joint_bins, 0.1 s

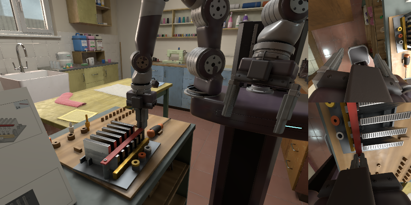R joints 51 1 37 129 -1 14 -56, 199 -363 88, -1 0 -100, 11 -99 0, 8. L joints -50 -7 21 124 -17 28 41, 288 -39 214, 27 -11 -96, -40 -92 0, 94. Torso joints 739. Base. Camera 678 -71 365, -84 -43 -33, -46 89 1

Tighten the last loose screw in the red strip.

128 127 128 129 127 127 173 1 128 128 128 128 128 128 128 255 128 128 128 128
